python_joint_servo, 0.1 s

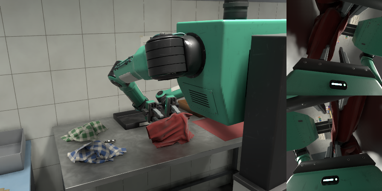R joints 64 19 -95 61 141 -115 -32, 460 -90 127, -97 19 -15, 15 -1 -99, 6. L joints 76 -2 -130 47 161 -115 -51, 465 15 114, -99 0 -17, -17 1 99, 34. Torso joints 781. Base. Camera -508 642 567, 85 -46 -27, -48 -87 -3
right.servo_j([1.113, 0.334, -1.657, 1.073, 2.464, -2.008, -0.552])
right.gripper.move(0.006)
left.servo_j([1.328, -0.035, -2.268, 0.818, 2.814, -2.004, -0.884])
left.gripper.move(0.034)
torso.move(0.781)
base.move(0.000, 0.000, 0.000)

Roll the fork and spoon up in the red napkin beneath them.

right.servo_j([1.113, 0.335, -1.656, 1.074, 2.465, -2.008, -0.552])
left.servo_j([1.348, -0.057, -2.333, 0.803, 2.865, -2.005, -0.919])
